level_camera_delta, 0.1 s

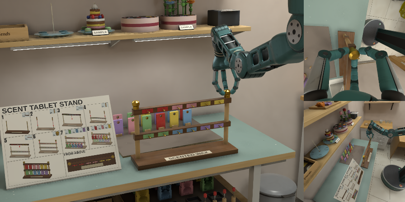R 301 411 1526, 12 96 -25, -9 -24 -97, 28, tips 0 -24 152, 19 11 152, -19 11 152. Base. Camera 667, -1 28 96, 100 3 0

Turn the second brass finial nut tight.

R501500500500522500484t500504498i494496497m505497497 B500500500
